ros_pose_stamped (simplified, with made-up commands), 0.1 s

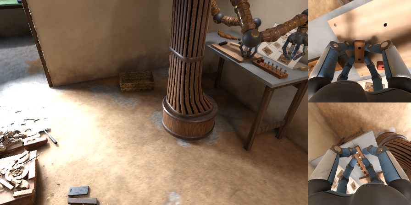R 385 -618 206, 0 0 -100, -32 95 0, 32, tips 0 -26 179, 26 0 179, 0 26 179, -26 0 179. L 425 -182 48, 0 0 -100, -44 90 1, 44, tips 0 32 178, 32 0 178, 1 -32 179, -31 1 178. Base. Camera -1059 -1568 808, 31 75 -58, 93 -37 1
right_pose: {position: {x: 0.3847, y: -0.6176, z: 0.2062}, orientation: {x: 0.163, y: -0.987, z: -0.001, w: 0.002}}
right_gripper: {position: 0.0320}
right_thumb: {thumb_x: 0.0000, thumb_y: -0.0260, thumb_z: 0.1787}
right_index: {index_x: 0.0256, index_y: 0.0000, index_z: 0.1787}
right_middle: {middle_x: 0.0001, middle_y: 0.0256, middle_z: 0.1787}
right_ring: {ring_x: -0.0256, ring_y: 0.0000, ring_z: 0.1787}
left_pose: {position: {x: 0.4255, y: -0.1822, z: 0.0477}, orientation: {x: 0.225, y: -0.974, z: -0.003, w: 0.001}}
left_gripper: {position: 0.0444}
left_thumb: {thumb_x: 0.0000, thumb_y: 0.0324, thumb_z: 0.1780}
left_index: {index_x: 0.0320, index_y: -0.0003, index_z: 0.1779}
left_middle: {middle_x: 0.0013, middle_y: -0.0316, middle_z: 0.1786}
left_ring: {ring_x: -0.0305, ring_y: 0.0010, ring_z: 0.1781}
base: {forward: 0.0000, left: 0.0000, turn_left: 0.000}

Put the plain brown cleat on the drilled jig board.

right_pose: {position: {x: 0.3845, y: -0.6174, z: 0.2064}, orientation: {x: 0.163, y: -0.987, z: -0.001, w: 0.002}}
right_gripper: {position: 0.0325}
right_thumb: {thumb_x: 0.0000, thumb_y: -0.0258, thumb_z: 0.1786}
right_index: {index_x: 0.0261, index_y: 0.0000, index_z: 0.1792}
right_middle: {middle_x: 0.0000, middle_y: 0.0258, middle_z: 0.1792}
right_ring: {ring_x: -0.0261, ring_y: 0.0000, ring_z: 0.1792}
left_pose: {position: {x: 0.4251, y: -0.1825, z: 0.0457}, orientation: {x: 0.225, y: -0.974, z: -0.002, w: 0.001}}
left_gripper: {position: 0.0296}
left_thumb: {thumb_x: 0.0000, thumb_y: 0.0300, thumb_z: 0.1769}
left_index: {index_x: 0.0289, index_y: 0.0028, index_z: 0.1767}
left_middle: {middle_x: -0.0024, middle_y: -0.0267, middle_z: 0.1769}
left_ring: {ring_x: -0.0273, ring_y: -0.0030, ring_z: 0.1768}
